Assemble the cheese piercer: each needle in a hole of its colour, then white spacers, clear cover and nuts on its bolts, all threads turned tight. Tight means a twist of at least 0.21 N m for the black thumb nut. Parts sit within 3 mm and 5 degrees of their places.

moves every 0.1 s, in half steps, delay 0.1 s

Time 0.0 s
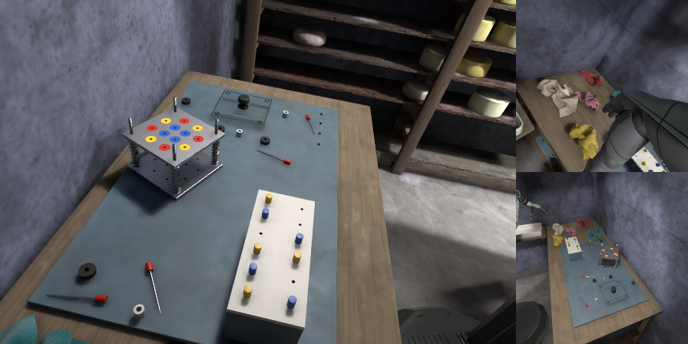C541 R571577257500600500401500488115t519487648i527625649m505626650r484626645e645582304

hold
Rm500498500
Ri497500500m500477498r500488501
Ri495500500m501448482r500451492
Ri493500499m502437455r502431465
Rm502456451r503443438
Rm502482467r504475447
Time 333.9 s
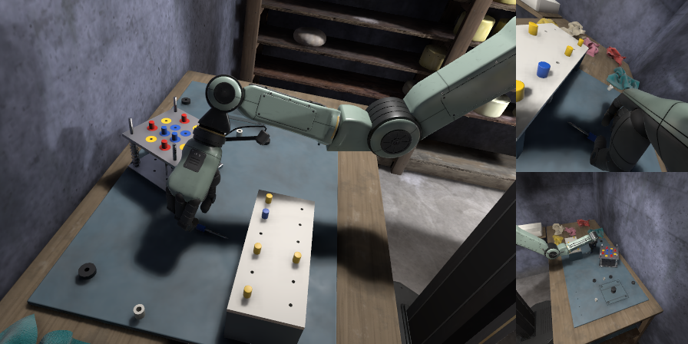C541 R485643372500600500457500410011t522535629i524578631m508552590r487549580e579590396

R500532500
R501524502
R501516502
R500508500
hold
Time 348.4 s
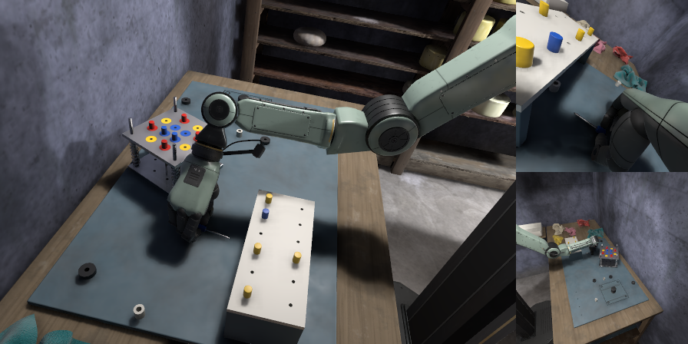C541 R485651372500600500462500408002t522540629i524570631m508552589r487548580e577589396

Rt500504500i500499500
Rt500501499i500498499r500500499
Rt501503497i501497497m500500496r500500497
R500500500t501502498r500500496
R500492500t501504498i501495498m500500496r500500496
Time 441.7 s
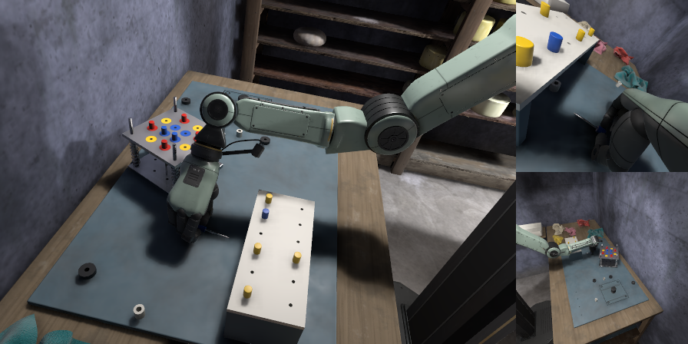C541 R485651372500600500463500407002t522540628i524571631m508552590r487548579e577589396

Rt500500501i499500500
Rt500501499i500498498m500500499
Rt501503498i501497498m500500496r500500497
R500500500
R500492500t500504499i500496499m500500496r500500496
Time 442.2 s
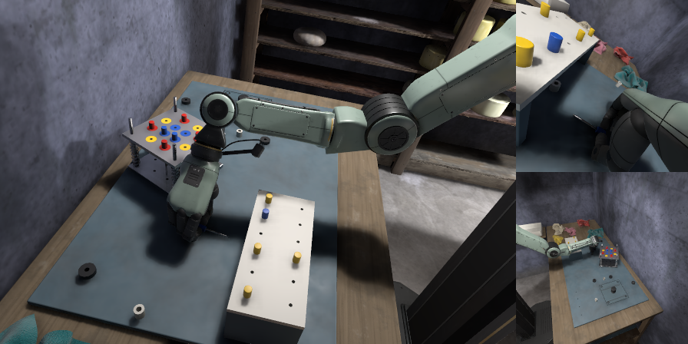C541 R485651372500600500463500407001t522541628i525568630m508552588r487549578e577589396

R500482500m500500496r500500497
R500478500m500500496r500500497
R500476500i501496498m500500496r500500497
R500470500500502500500m500500496r500501497
R500468500500504500500
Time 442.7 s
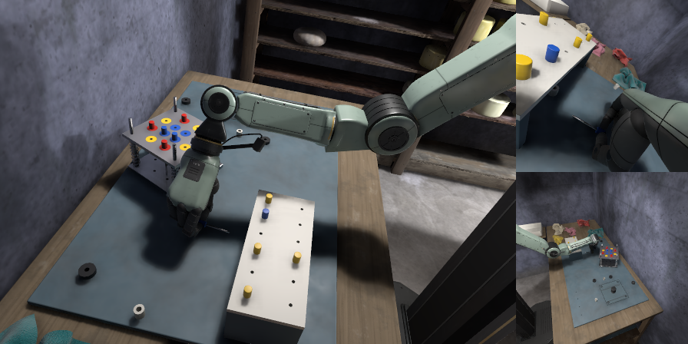C541 R485647372500600500463500407000t522541629i525567631m508552581r487549573e577589396

R502474499500506500500m500501498r500501498
R500486500500510500500
R499512498500510500500t501504498r500501498
R499534498500508500500
R500536500
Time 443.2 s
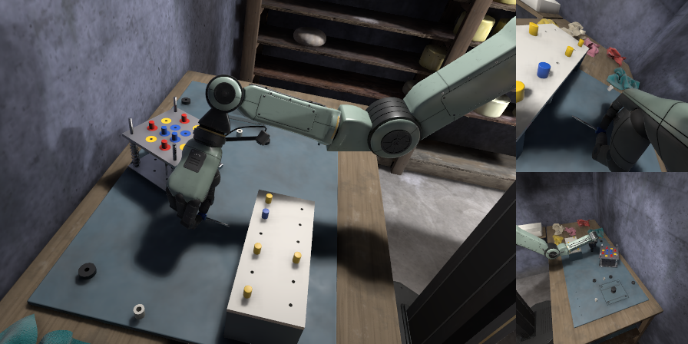C541 R485642371500600500456500410000t522541629i525567631m508553578r487550570e579591396

R501526502
R500520500
R500518500
R500510500
hold
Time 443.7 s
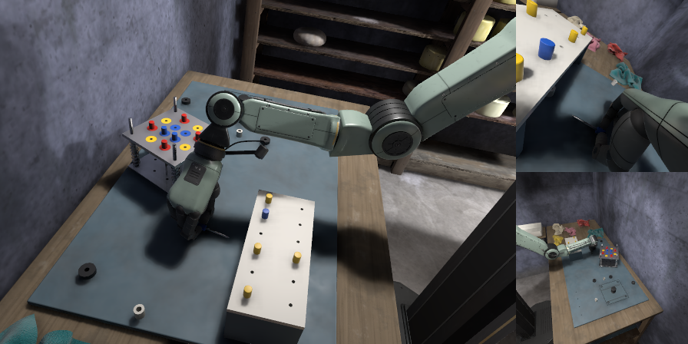C541 R485650371500600500455500411000t522541628i525567631m508553578r487551569e580591396

hold
hold
Rt500502499i500498499
Rt500501500i500499500
Rt500499500i500501500
hold
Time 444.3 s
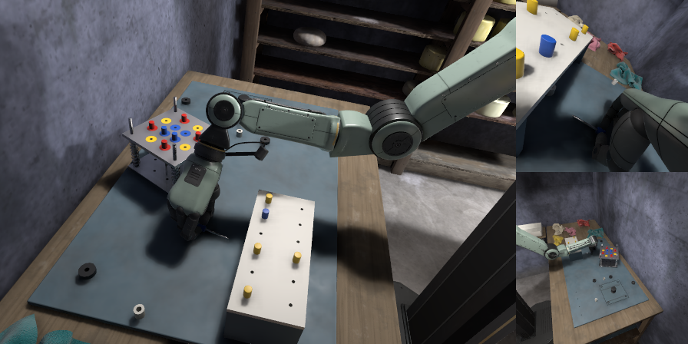C541 R485651371500600500455500411001t522541629i525568631m508553578r487551569e580591396

Rt500499500i500501500
Rt500498500i500502500
Rt500495500i499505500m500500501r500500501
Rt500494500i499508499m500499506r500499505
Rt500497500m500499508r500498507
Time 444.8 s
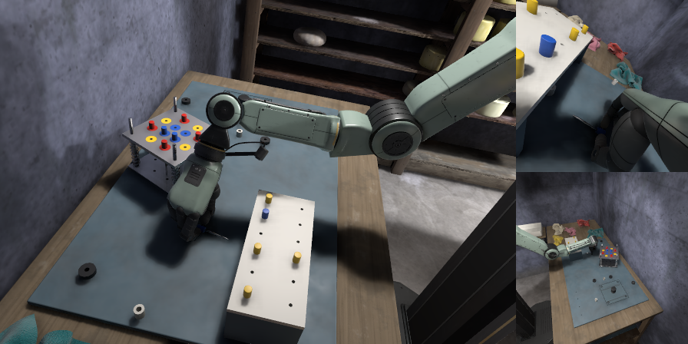C541 R485651371500600500455500411007t522536629i524572631m508553579r487551570e580591396

Rt501500500m500500507r500499507
Rt500501500m500500505r500499505
Rm500500503r500500503
Rm500500502r500500502
hold
hold
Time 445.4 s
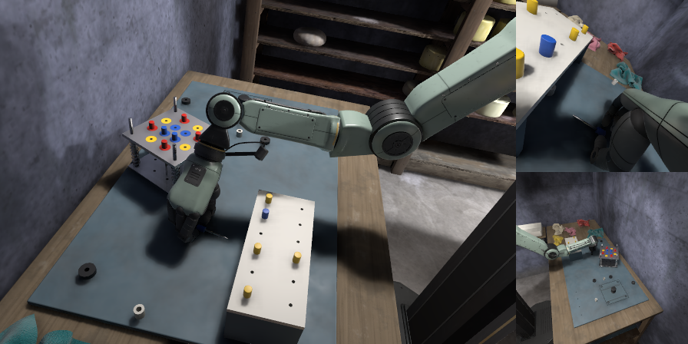C541 R485651371500600500455500411010t522535629i524577630m508552589r487549579e580591396

hold
R500492500
R500478500m500500501
R500464500
R500454500
R500454500
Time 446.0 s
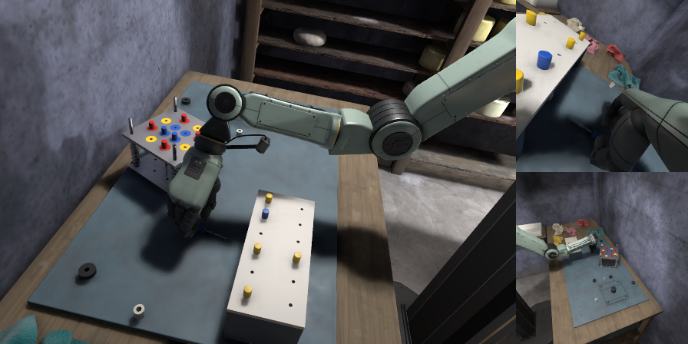C541 R485645371500600500455500411010t522535629i524577630m508552590r487549579e580591396

R500460500
R500472500
hold
hold
hold
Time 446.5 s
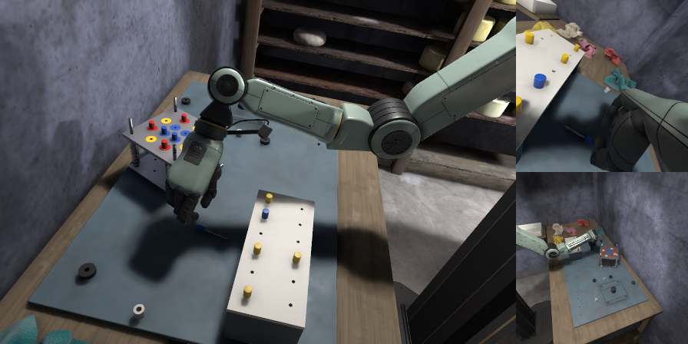C541 R485637371500600500455500411010t522535629i524577630m508552590r487549579e579591396

hold
R500514500500498500500t500499500i500501500
R500530500500496500500
R501540502500494500500
R500542503
R498538501500498500500
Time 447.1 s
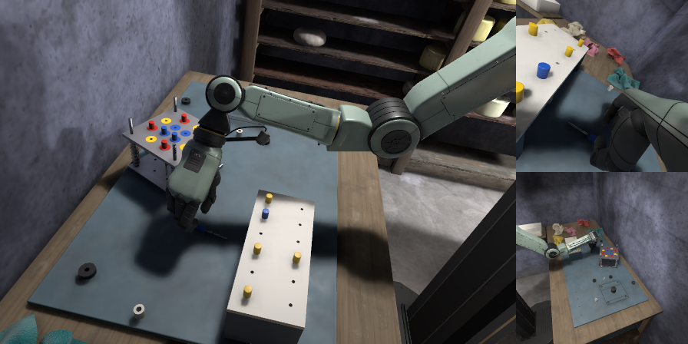C541 R485643372500600500457500410012t522535629i524578630m508552590r487549579e579590396

R500532500
R502522499
R502516499
R500510500
hold
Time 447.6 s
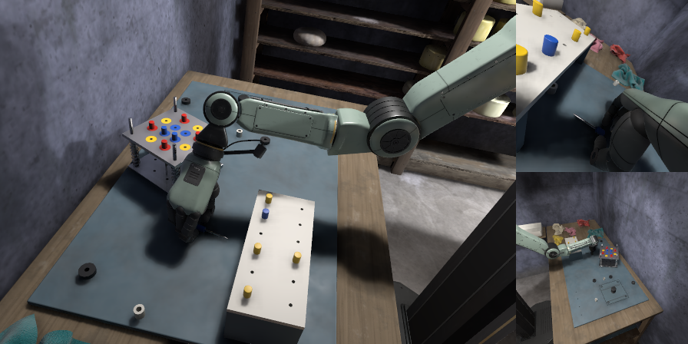C541 R485651372500600500458500409012t522534629i524578630m508552590r487549579e578590396

hold
R500498500
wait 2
Rt500503500i500497500
Rt500505500i500496500
Ri500496500
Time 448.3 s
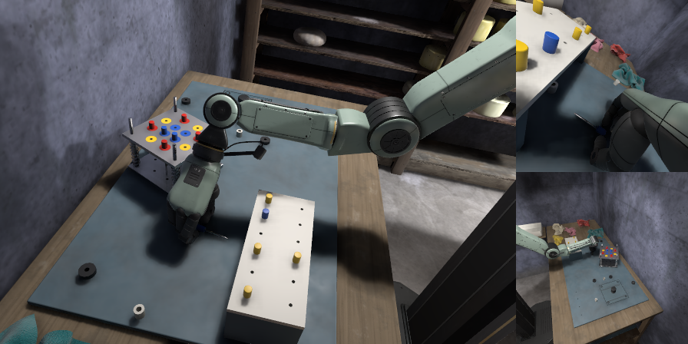C541 R485651372500600500458500409011t522535629i524577630m508552590r487549579e578590396

Ri500496500
Ri500496500
Rt500501500i500496500
Rt500502500i500495500
Rt500503500i500495500
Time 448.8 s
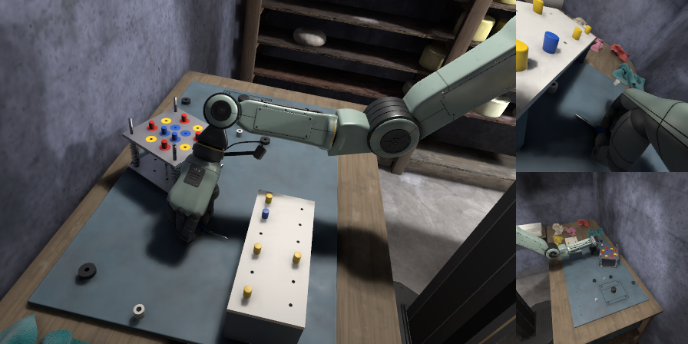C541 R485651372500600500458500409003t522540629i524571630m508552590r487549579e578590396

Rt500504500i500500501
Rt500501499i500499499m500500499
Rt501502498i501497498m500500496r500500497
hold
R500494500t501503498i501496498m500500496r500500496
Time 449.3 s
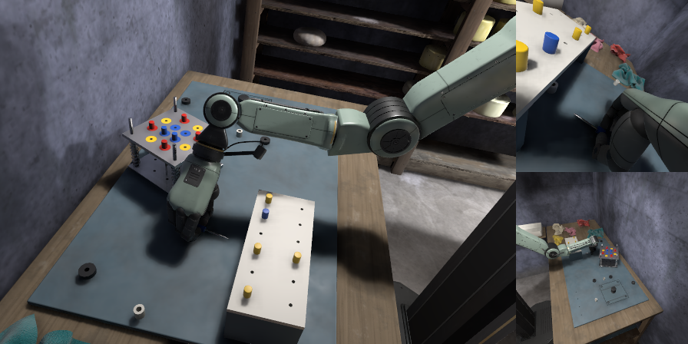C541 R485651372500600500458500409000t522541628i524569631m508553588r487549579e578590396

R500484500t500503499m500500496r500500497
R500478500m500500496r500500497
R500476500m500500496r500500497
R500470500m500500496r500501497
R500462500499502498500
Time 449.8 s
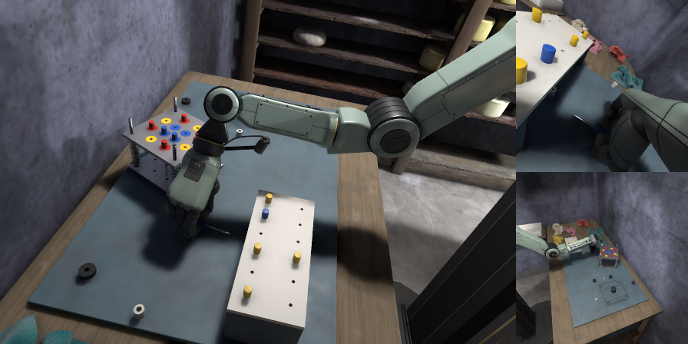C541 R485647372500600500458500409000t522541628i525568630m508553581r487549573e578590396

R502474499500504500500m500501498r500501498
R502506499500506500500
R502530499
R500532500
R500528500
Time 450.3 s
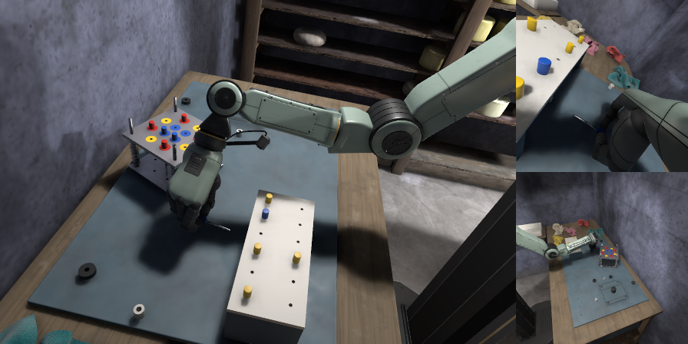C541 R485645371500600500455500411000t522542628i525568630m508554578r487550570e579591396

R500526500
R500518500
hold
R500500500
hold
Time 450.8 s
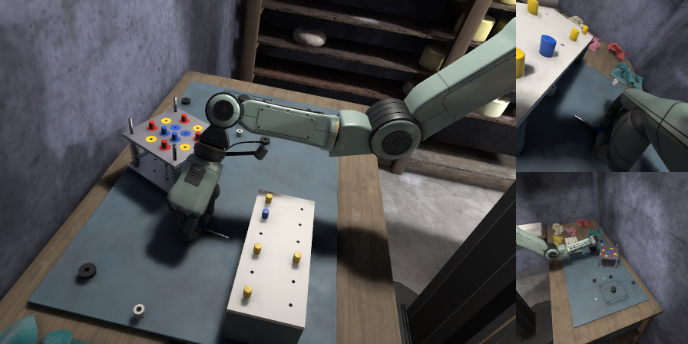C541 R485650371500600500455500411000t522541628i525568630m508554578r487550570e579591396

hold
Rt500502499i500498499
Rt500501500i500499500
Rt500499500i500501500
hold
Rt500498500i500501500
